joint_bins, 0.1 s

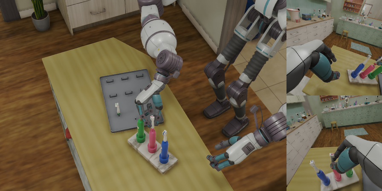R joints 113 0 -80 70 40 -65 111, 912 320 214, 22 60 -77, 93 -37 -3, 0, tips 22 46 152, 25 71 154, 9 56 79. L joints 64 63 -8 83 82 -64 34, 809 581 228, 26 -62 -74, -92 -38 0, 39, tips 22 -28 153, 29 -87 155, 6 -88 155. Torso joints 411. Camera 1483 1081 1537, -36 -52 -77, -81 58 -1

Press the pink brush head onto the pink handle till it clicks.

127 128 128 128 127 129 128 0 128 128 128 128 128 128 128 128 128 128 128 128 128 128 128 128 84 128 128 128 128 128 128 128 128 128 128
